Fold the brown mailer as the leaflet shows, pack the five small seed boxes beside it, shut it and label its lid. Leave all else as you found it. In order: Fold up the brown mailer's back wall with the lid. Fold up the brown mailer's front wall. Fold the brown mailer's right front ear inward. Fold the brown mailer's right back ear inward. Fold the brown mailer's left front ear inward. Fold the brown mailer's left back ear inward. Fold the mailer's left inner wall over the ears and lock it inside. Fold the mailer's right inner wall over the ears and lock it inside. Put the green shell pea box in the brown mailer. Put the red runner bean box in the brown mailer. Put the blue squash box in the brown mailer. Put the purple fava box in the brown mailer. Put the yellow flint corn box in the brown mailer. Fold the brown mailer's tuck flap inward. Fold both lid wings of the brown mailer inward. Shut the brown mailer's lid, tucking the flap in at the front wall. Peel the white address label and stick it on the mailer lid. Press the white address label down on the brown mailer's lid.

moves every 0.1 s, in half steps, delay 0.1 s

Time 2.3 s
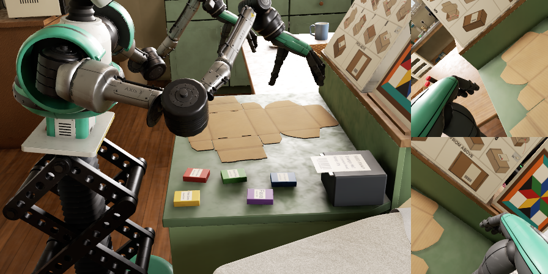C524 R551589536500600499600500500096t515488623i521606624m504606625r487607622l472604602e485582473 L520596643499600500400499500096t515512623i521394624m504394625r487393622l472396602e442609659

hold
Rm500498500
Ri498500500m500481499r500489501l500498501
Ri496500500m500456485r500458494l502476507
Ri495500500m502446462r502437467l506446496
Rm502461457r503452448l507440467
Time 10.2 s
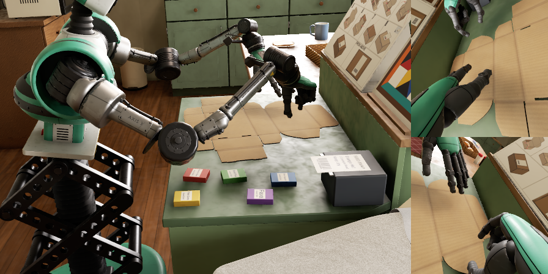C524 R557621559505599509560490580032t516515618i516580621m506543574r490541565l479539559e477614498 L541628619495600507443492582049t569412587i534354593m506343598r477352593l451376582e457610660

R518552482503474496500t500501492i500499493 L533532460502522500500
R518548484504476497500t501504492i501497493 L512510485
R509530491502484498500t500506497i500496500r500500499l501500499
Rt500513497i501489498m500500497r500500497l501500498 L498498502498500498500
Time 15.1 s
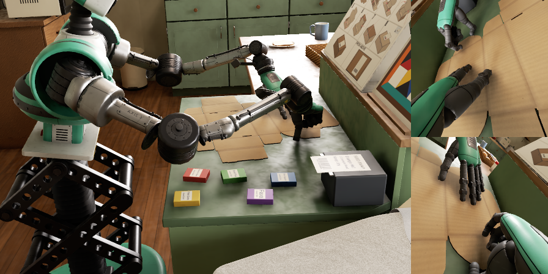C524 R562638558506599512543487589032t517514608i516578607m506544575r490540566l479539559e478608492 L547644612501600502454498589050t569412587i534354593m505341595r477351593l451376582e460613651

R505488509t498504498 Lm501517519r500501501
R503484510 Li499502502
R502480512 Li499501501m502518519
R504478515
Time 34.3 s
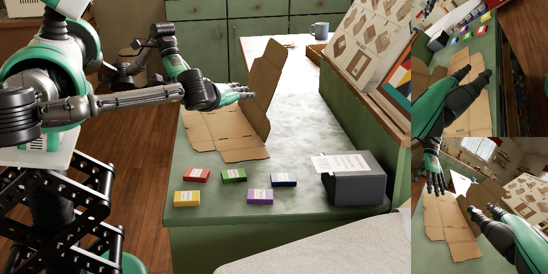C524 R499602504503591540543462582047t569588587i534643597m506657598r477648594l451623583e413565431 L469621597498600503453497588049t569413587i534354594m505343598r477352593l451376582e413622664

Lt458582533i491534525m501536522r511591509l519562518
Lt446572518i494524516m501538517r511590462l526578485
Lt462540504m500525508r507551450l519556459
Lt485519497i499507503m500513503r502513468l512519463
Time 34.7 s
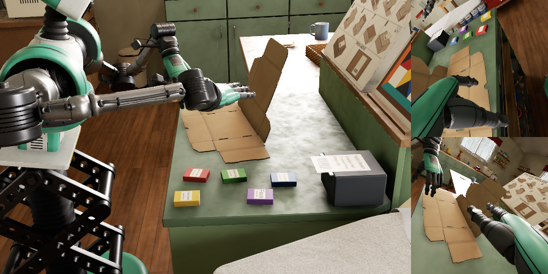C524 R499602504503591540543462582047t569588587i534643597m506657598r477648594l451623583e413565431 L469621597498600503453497588095t536494626i525387621m506381622r488448602l467443598e413622664

Lt491507498r501501491l504502487
Lr500500495l501499495
Rt502496502i499501499m500499501 Ll500499497
Rt506475516i493492510m499473522r501489511l500498502 Lr500500498l500500498
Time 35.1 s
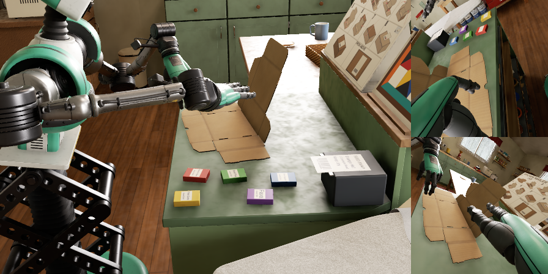C524 R499602504503591540543462582047t569588587i534644597m506657598r477648594l451623583e414565431 L470621597498600503453497588096t516512623i524394624m506393625r490460569l479461562e413622664

Rt492443533i486477520m498427525r505450527l506476518 Lr500500499
Rt459418534i486471521m500399490r510408508l519436515
Rt448430520i490473515m502422453r511411461l526423481
Rt460457504i495486506m503466454r507450450l518448456
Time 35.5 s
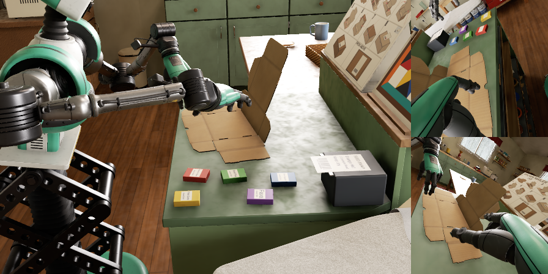C524 R499602504503591540543462582051t560533620i520619618m503578621r483590620l460591604e414565431 L470621597498600503453497588096t515512623i524394624m506393625r490460566l479461560e413622664

Rt483480497r502488468
Rt490492498m500499494l503499486
Rt494499499i499500500r500500495l501500497
R494504515498504500500t496501500e496498499 L523494513500506500500
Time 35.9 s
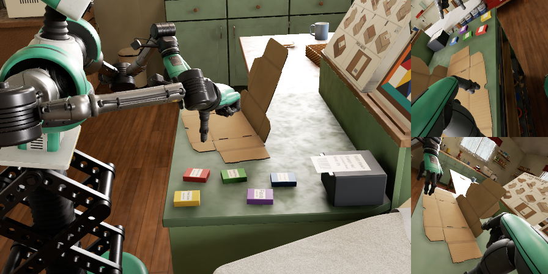C524 R499602504503591540543462582070t519489624i515603625m506544575r490540570l478539560e413565431 L470621597498600503453497588096t515512623i524394624m506393625r490460566l479461560e413622664

R487512541496512501500t499502501i500499500e494498499 L558484532498514500500
R484516558494518501500t499506502i500497501r500500499e496490501 L585478545498520498500
R484518562492522503500t500513502i501491502m500500498r500500498l500500499e499478504 L592478550498522498500
R484518562492522501500t500504501i500496501m500500499r500500499l501500500e507460511 L596486541496520498500
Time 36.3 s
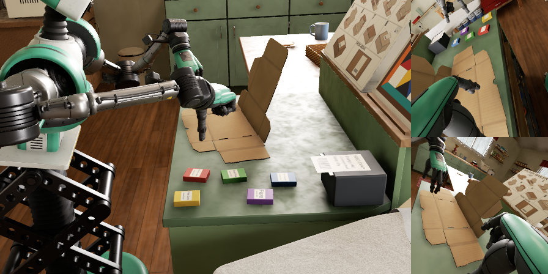C524 R497604511505593538550465580066t515492624i515602625m506543575r490540567l479539560e413565431 L480619603499600502461498592096t515512623i524394624m506393625r490460566l479461560e419620663

R482518560492520501500t500512502i500485502m500500499r500500498l500500499e512436520 L597498529498518498500
R482518562494520501500t500496499i500501499m500500501r500500501l500500501 L590520504498514498500
R484516562494520501500t500497498i500501498r500500501 L579542480
R482518564494520501500t500499498i500503499 L563558468500502498500
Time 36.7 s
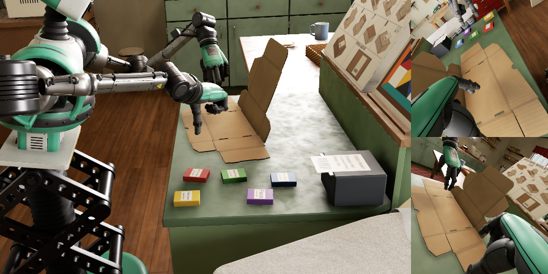C524 R494608523509595530562471573050t515502627i515590627m506543573r490540565l479539559e415552435 L499618608499600500473500596096t515512623i524394624m506393625r490460566l479461560e431615657

R479518566494520501500t500499500i500497500 L548562468
R482518558494516501500t500514501i501483500m500500498r500500498l500500498 L531550478
R486514543496512501500t500502500i500497499m501500500r500500499l501500500e521420604 L513534490
R492512527498510500500t500498498m500500501r500500501e517468553 L505524495
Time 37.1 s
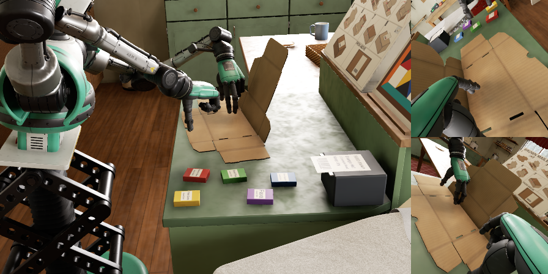C524 R491612535511596524572475565049t515502626i515587626m506543574r490540566l478539559e421523459 L510630603499600500475500597096t515512623i524394624m506393625r490460566l479461560e436616651

R496510512498508500500t500496499m500500501r500500501l500500501e512492520 L503520494
Rt500501499i500502499 L501520494
Rt500511500i500489499m500500499r500500499l500500499
Rt501524499i502475498m500500497r500500497l501500497 L500502500
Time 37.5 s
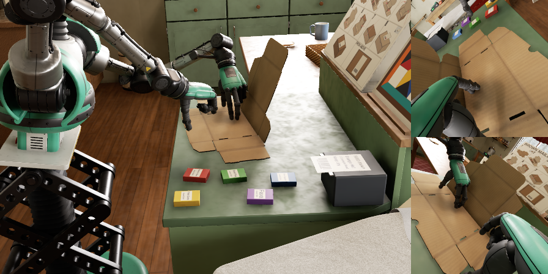C524 R490614539512597522575477562049t515502625i515589625m506543574r490540566l479539560e424519466 L511635602500600500474500597096t515512623i524394624m506393625r490460566l479461560e435618650

Rt500501499i500501500m500500501r499500500l501500500
Rt499491499i499513500m500500501r500500501l500500501
Rt499487499
hold
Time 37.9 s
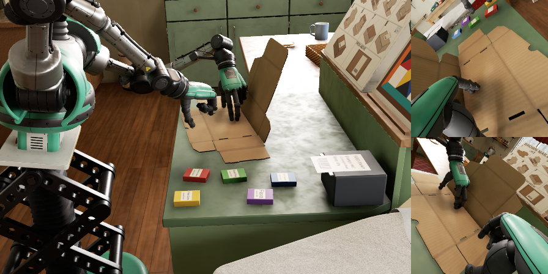C524 R490614539512597522575476562038t515510624i515584625m506543574r490540565l479539559e424519466 L511635602500600500474500597096t515512623i524394624m506393625r490460566l479461560e435618650

R498498500
R496498499
hold
hold
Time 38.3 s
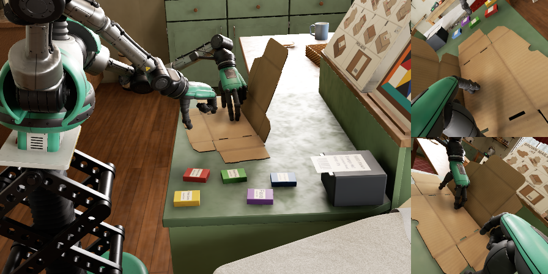C524 R489614539512597522575477562047t515505623i515589624m506543574r490540566l479539560e423519466 L511635602500600500474500597096t515512623i524394624m506393625r490460566l479461560e435618650

hold
R500498500
R498496498502500500500
R499492494504500502500
R496490487505500505500
R494486483507500507500
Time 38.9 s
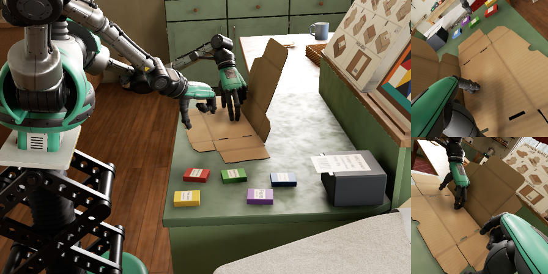C524 R489613539511597524575476562047t515505623i515589624m506543574r490540566l479539560e422520464 L511635602500600500474500597096t515512623i524394624m506393625r490460566l479461560e435618650

R490484481509500507500
R489484476511500509500
R485486474512500514500e471542444
R481490473512500516500e470554438
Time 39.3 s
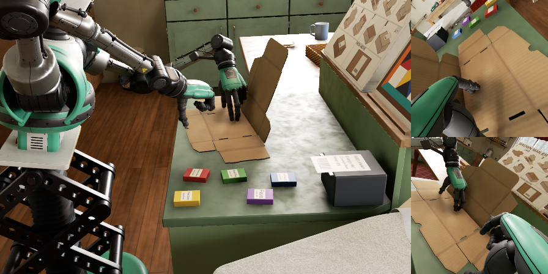C524 R487610535506595530576476560047t515504623i515589624m506543574r490540566l479539560e417524455 L511635602500600500474500597096t515512623i524394624m506393625r490460566l479461560e435618650

R477494473510500515500e470564436
R475502475510498517500e474576438
R475508479508498519500e481586441
R474518485505496521500e491598446
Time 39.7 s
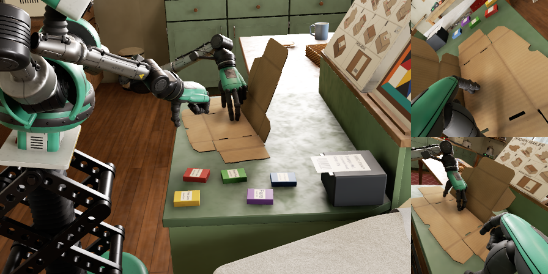C524 R482609530495593538579480558047t515504623i515589624m506543574r490540566l479539560e411538442 L511635602500600500474500597096t515512623i524394624m506393625r490460566l479461560e435618650

R475522491501496520500e498604453
R476530499497496520500e513610465
R479532509494496517500e523614475
R484536518490496515500e538616487
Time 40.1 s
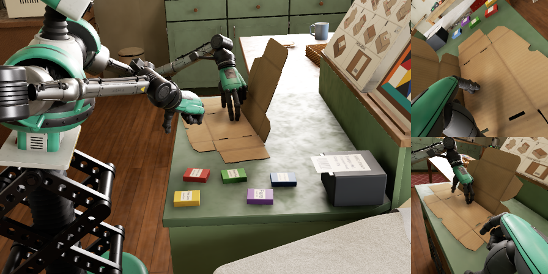C524 R477614527481590539580491560047t515504623i515589624m506543574r490540566l479539560e411559432 L511635602500600500474500597096t515512623i524394624m506394625r490460566l479461560e435618650

R491536525486498512500
R498534534483500508500e563604514
R503530541481502504500e573594530
R508520547478502497500e580580538
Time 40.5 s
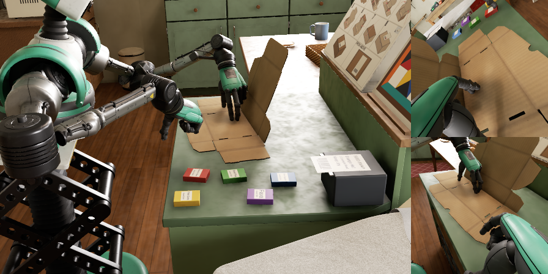C524 R474621532473591531579503561047t515504623i515589624m506543574r490540566l479539560e420582432 L511635602500600500474500597096t515512623i524394624m506393625r490460566l479461560e435618650

R513512552479506493500e584566549
R515504554479510487500e583550557
R515496554480512483500e581538563
R515486554482512482500e578526567
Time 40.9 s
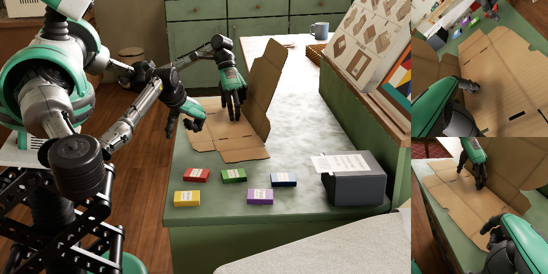C524 R477625542478596518582509556047t515504623i515589624m506543574r490540566l479539560e437597442 L511635602500600500474500597096t515512623i524394624m506393625r490460566l479461560e435618650

R515480552484514480500e574516568
R514476548487514476500e564506567
R510474546491514477500e555498561
R507472541495512479500e547494556
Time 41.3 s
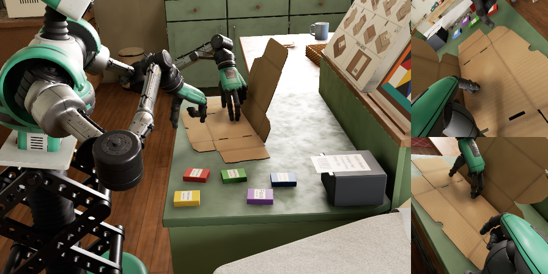C524 R481621552493599509588502547047t515504623i515589624m506543574r490540566l479539560e453601456 L511635602500600500474500597096t515512623i524394624m506393625r490460566l479461560e435618650

R506474533497512479500e538492549
R505476527498510482500e529492540
R501480520498506486500e522492531
R500486514499504492500e515494522
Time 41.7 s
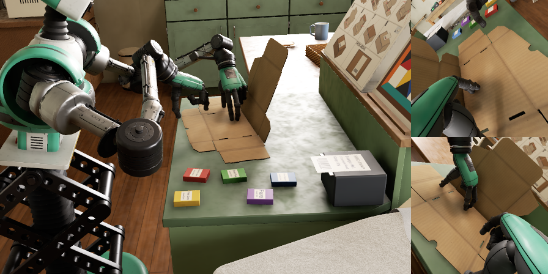C524 R483616559509599506592490539047t515504623i515589624m506543574r490540566l479539560e461599466 L511635602500600500474500597096t515512623i524394624m506393625r490460566l479461560e435618650

R499492508501502496500
R500498502500502498500
hold
hold
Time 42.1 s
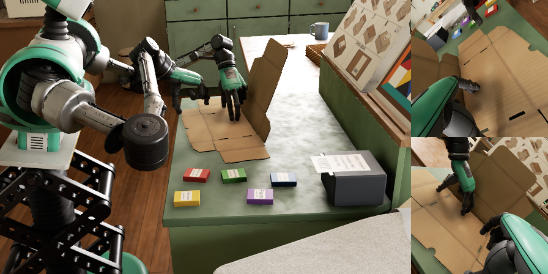C524 R484614561513599505592486537047t515504623i515589624m506543574r490540566l479539560e463598469 L511635602500600500474500597096t515512623i524394624m506394625r490460566l479461560e435618650

R497516508i500499499 L500518500
R496534514t500503495i500495492 L500532500
R496542514t500504493 L498532500
R500542514t500504493i500496492 L498530500
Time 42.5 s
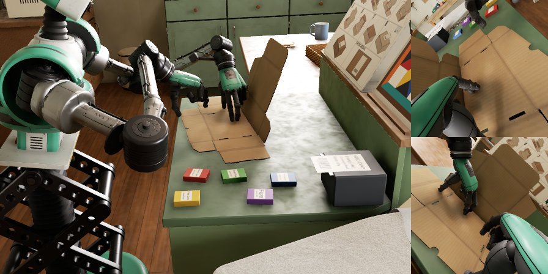C524 R483617563513599505592486537044t515506622i515586621m506543574r490540566l479539560e463600470 L511636602502600499474502597096t515512623i524394624m507394624r490460566l479461560e434619650

R502544514t500505491i500497494 Lt501500500
R502544514t501508498i501494499m500500499r500500499l500500499 Lm500500502
R500542514t500502497i500499497m500500501r500500501l501500500
R500538514t500504498i500497499m500500501r499500500 Lt502498501m500499503
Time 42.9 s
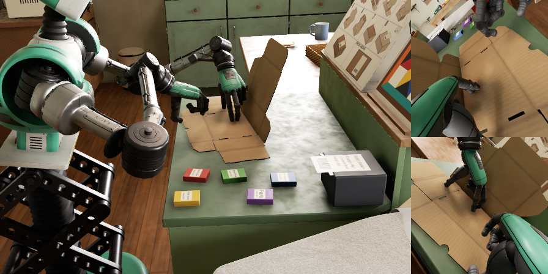C524 R482626566513599505592486537034t515513613i515580613m506543574r490540566l479539559e462604471 L511636602503600498474503597096t514513622i524394624m506394624r490460566l479461560e434619650

R501526510t501513496i502488496m500500498r500501498l500500499
Rt501501495i501499496m500501500r500501500l500500501
R504500501t500505499i501495498m500500499r500500499l500500499 L500530500
Rt500495498i499505499m500500501r500500501l500500501
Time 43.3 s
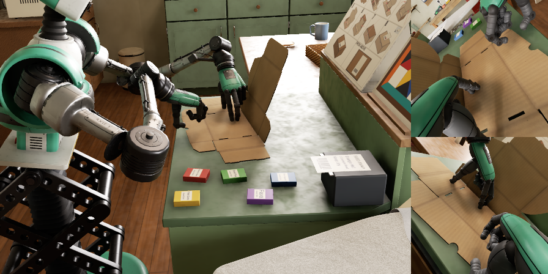C524 R482631568513599505592486537022t516521609i517572609m506544573r490541565l479539559e461607473 L511636602503600497474504597096t514513623i524394624m507394625r490460566l479461560e434620650

Rt499496499i499504499 L500530500t502498501
Rt500495498r500500501
R506502499
R508502499t500499500i500501500 Lm499499502
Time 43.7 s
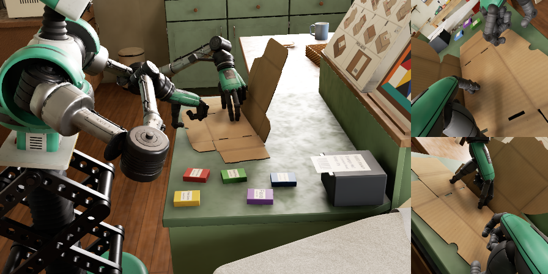C524 R482631568513599505592486537029t516516607i516577608m506544574r490541566l478539560e461607472 L511636602503600497474504597096t515512623i524394624m507394625r490460566l479461560e434620650

Lt502499501
R506500501
Lm499498501
Lt503499501
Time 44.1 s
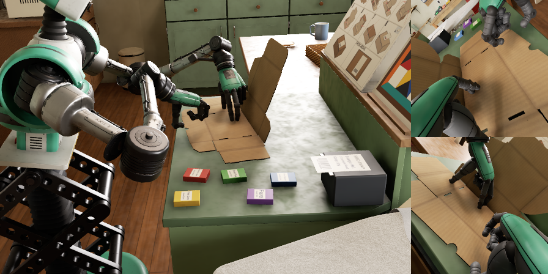C524 R482631567513599505592486537031t516515607i516578608m506544574r490540566l478539560e461607472 L511636602503600497474504597096t515512623i524394624m507394626r490460566l479461560e434620650

R506512499e499496496 L500528500
R508534497500498502500e492502487 L500524500
R511546495
R506542497 L500522498
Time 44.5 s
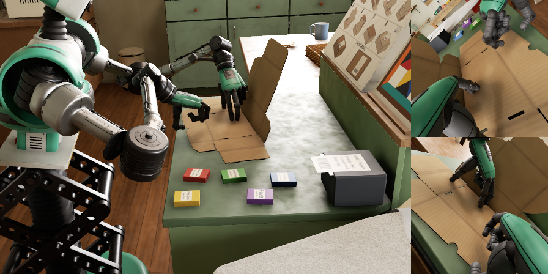C524 R483634567513599505592486537031t516515607i516578608m506544574r490540566l478539560e461607471 L511636602503600497474503597096t515512623i524394624m507393625r490460566l479461560e434619650

R504528499
hold
hold
R504514499t501499500 Lt502499500
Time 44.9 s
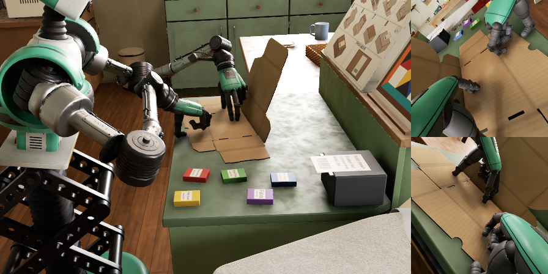C524 R483638567512599505592487538030t515516607i516578608m506544574r490540566l478539560e459608470 L511636602503600498474503597096t515512623i524394624m506393625r490460566l479461560e434619650

hold
R506514499
R512510502
R518508502
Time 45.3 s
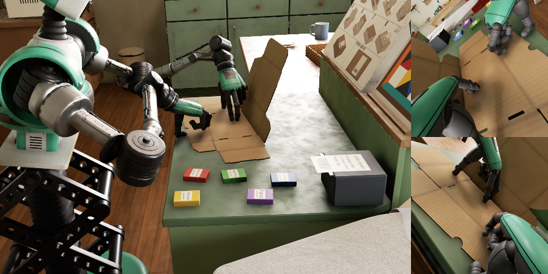C524 R484638567512599505592487538030t515516607i516578608m506544574r490540566l478539560e459608470 L511636602503600497474503597096t515512623i524394624m506393625r490460566l479461560e434619650

R522506503t501499500
R520504501t501500500
hold
R514506502t500503499
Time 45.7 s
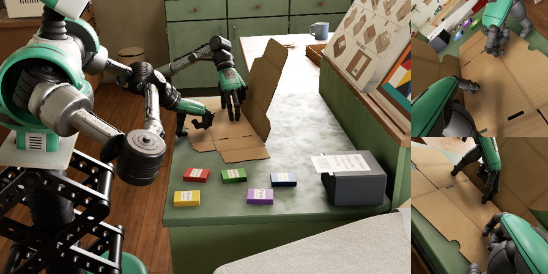C524 R485638567512599505592487538033t517513608i516578608m506544574r490540566l478539560e460608471 L511636602503600498474503597096t515512623i524394624m505394626r490460566l479461560e434619650

Lt501499499
Rt499505499 Lt501498500m501499500
R510506501 Lt503497500
R510504501t499505499 Lt501496501
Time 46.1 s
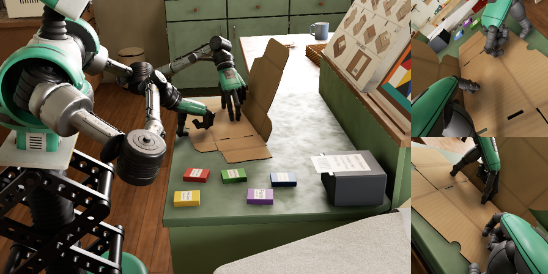C524 R486638567512599505592487538033t517513608i516578608m506544574r490540566l478539560e460608470 L511636602503600497474503596096t516512622i524394624m505393625r490460566l479461560e434619650

R508502501 Lt502496501m503500501
R506500501t499505498 L500522498t503496501
R506496501t499505498 Lt501496501
R508490501t499505498 Lm503501502
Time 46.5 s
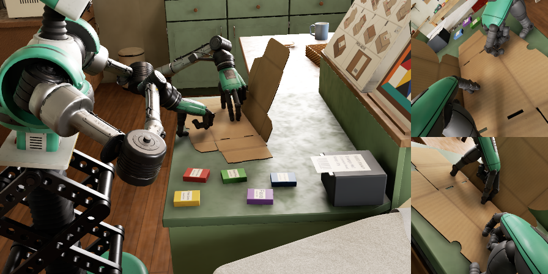C524 R486638567512599505592487538032t516514608i516578608m506544574r490540566l478539560e460608470 L511636602502600498474502596096t517511622i524394624m505392625r490460566l479461560e434619650

R510484501 Lt500496501
R512480502 Lm503502502
R514478504 Lt499496501
R518476504t499504497
